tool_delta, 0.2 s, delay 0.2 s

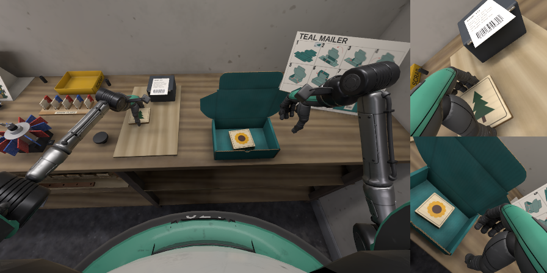R 260 390 321, 2 99 -14, -20 14 97, 46, tips 15 16 124, 21 77 125, 4 78 125, -13 78 121, -28 80 109. L -293 553 496, 0 100 1, 9 1 -100, 83, tips 15 0 125, 21 -98 126, 4 -98 125, -13 -98 122, -28 -96 107. Base. Head -1 55. Camera 1437, 0 82 57, 100 0 0

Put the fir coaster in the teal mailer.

R500501500500500500501t500500500i500500500m500500500r500500500 L500500443499501502485t499477500i500512502m500505500r501503500 B500500500
